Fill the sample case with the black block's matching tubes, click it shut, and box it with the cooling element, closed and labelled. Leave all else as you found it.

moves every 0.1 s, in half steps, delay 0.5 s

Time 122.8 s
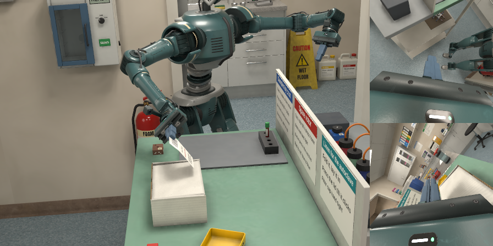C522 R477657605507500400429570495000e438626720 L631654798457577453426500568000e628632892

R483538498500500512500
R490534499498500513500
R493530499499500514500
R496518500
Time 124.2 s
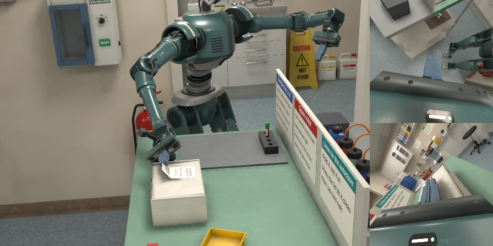C522 R469676602506500400421562495000e447632716 L631654798457577453426500568000e628632892

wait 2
R498498501
R488486500
R478474498
R476468497
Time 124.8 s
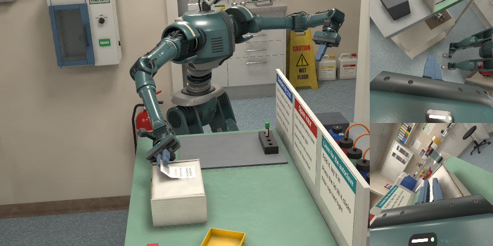C522 R469676602506500400422562495013e447632716 L631654798457577453426500568000e628632892

R478472498501500502487
R489486497511500508500
R502500495521500514500
R508508493527498517500
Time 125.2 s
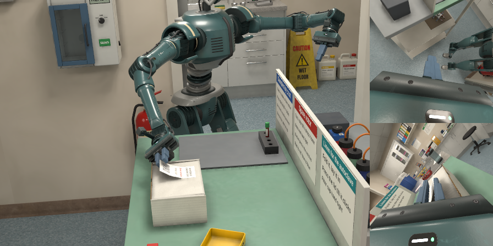C522 R467674602506500400421562495013e445632716 L631654798456577453426500568000e628632892

R510514492532498521500
R510514492533498523500
R511514494529498520500
R507512496526498518500
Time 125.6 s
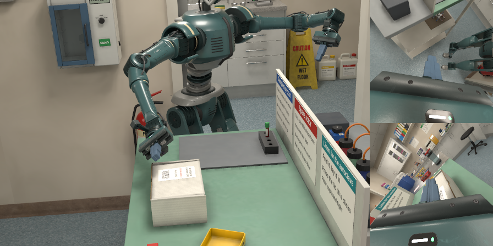C522 R464670602506506400419559498000e440629719 L631654799457577453426500568000e628632892

R505512497526498518500
R505510497527498517500
R505510497527500517500
R505508497526500518500
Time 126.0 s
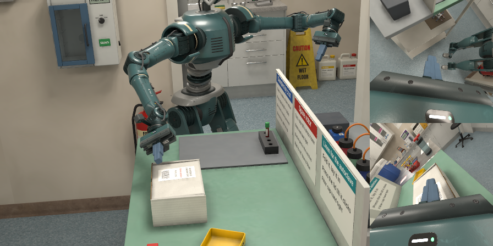C522 R466672600505529404411545509000e440627719 L631654799457577453426500568000e628632892

R506508499526498518500
R506506499525498516500e534504491
R506506499521498514500
R503506501513498507500
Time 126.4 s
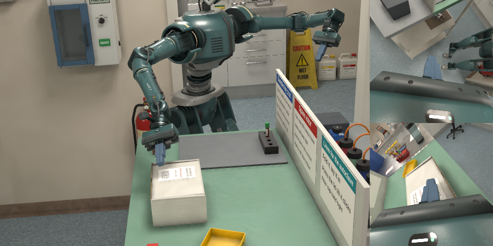C522 R467674599501547412406531515000e445623716 L631654799457577453426500568000e628632892

R503502501
hold
hold
R502516499
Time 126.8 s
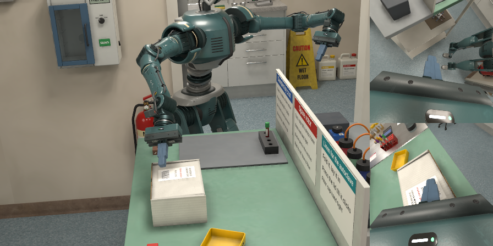C522 R468675598495562421403516518000e454620713 L631654799457577453426500568000e628632892

R502532499e505522497
R502536499e504526498
R500532500e506522499
R503518501e506514499
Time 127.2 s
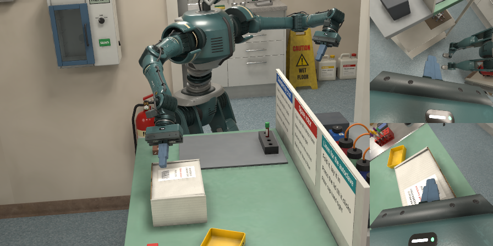C522 R469675598495564424403513518000e457621712 L631654799457577453426500568000e628632892

hold
hold
hold
hold
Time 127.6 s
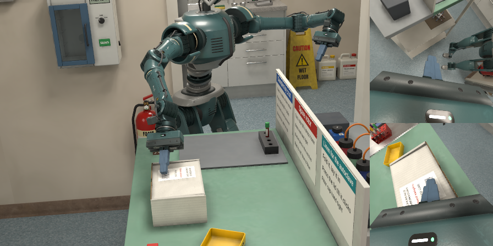C522 R469681598495564423403514518000e458625712 L631654799457577453426500568000e628632892

R503494501
R511478503
R536474503
R555486504e513500495
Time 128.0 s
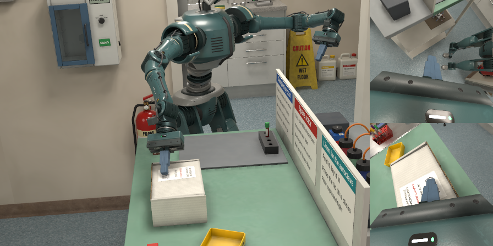C522 R469681598495563423403514518000e458626711 L631654799456577453426500568000e628632892

R545512503e519514494
R519532501e515518499
R506524499
hold
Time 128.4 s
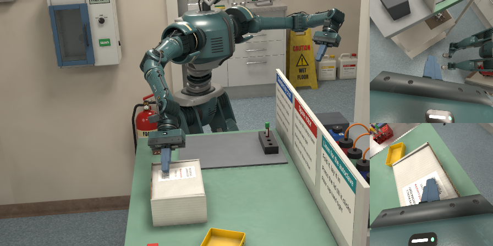C522 R471679598495564423403514518000e457625712 L631654798457577453426500568000e628632892

hold
hold
hold
hold
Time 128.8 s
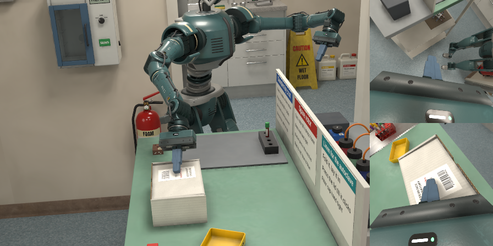C522 R479681599495564423403514518000e460626711 L631654798457577453426500568000e628632892

R505490502
R514474501
R535476501
R552494503
R542516502
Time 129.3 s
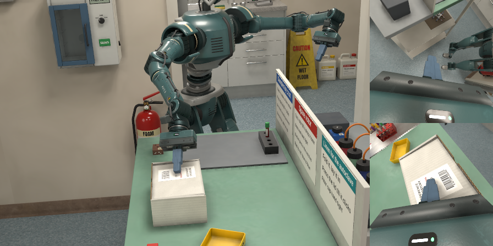C522 R479681599495564423403514518000e461627711 L631654799456577453426500568000e628632892

R519530501
R503524501
hold
R500510500501500502500
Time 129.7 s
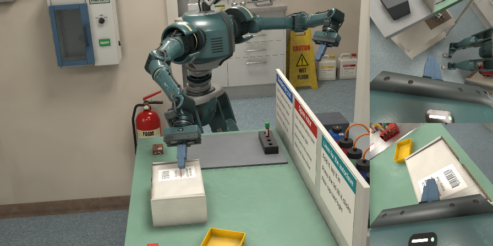C522 R485677599495564424403514518000e461625711 L631654799457577453426500568000e628632892

hold
hold
hold
R499488503 L501500497500500500540
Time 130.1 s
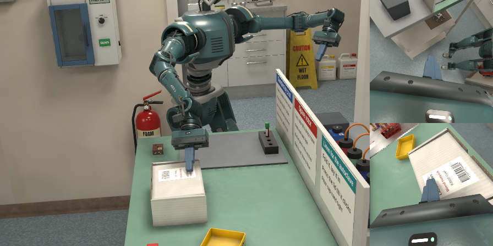C522 R489681600495564423403514518000e466627710 L631654799457577453426500568000e628632892

R498466505503500501540 L501500497500500500540
R498446513502500499540 L500500500500500500540
R496440525500500500540 L499500503500500500540
R487442546500500500540 L498500501500500500540
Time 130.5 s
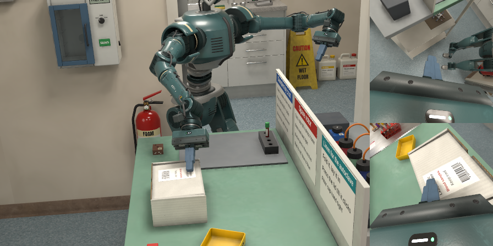C522 R489681600494564423403513518000e466627710 L631654799457577453426500568000e628632892

R479444566500500500540 L499500498500500500534
R476444577500500500534
R476444581
R478446580502500499500 L501500502
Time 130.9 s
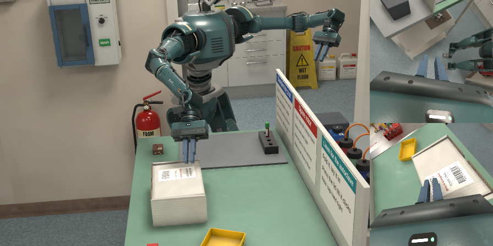C522 R489673602494564424403513518013e462623711 L632654799456577453426500568022e628632892

R478448576
R481458561
R486472542500500500500
R494486522
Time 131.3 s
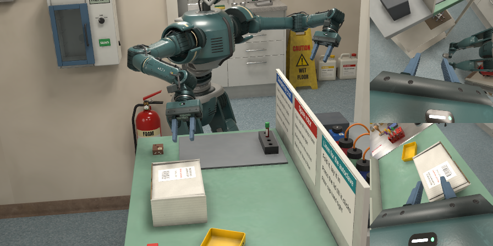C522 R484660616494564423403513518049e443621717 L631654798456577453426500568058e628632891

hold
hold
hold
hold
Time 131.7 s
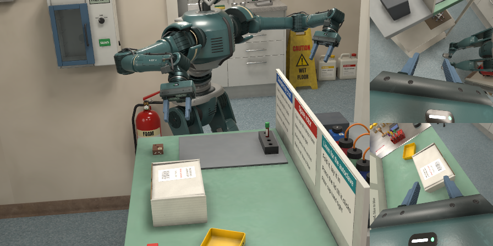C522 R480649631494564423403513518061e430626726 L631654799456577453426500568061e628632892

hold
hold
hold
hold
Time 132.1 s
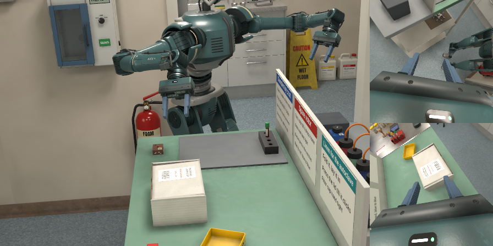C522 R479648633494564423403513518061e428627727 L631654799456577453426500568061e628632892

hold
hold
hold
hold
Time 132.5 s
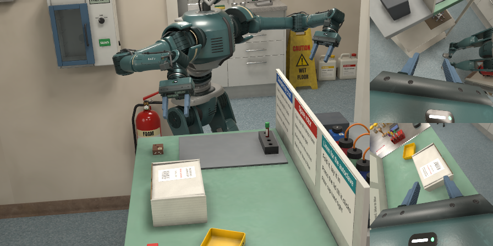C522 R479648633494564424403513518061e428627727 L631654799456577453426500568061e628632892

hold
hold
hold
hold
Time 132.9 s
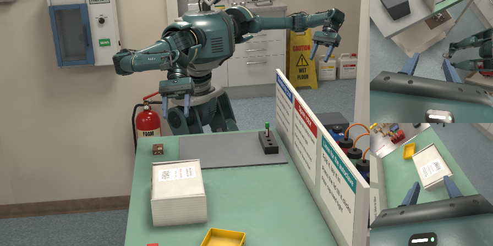C522 R479648633494564424403513518061e428627727 L631654799456577453426500568061e628632892

done
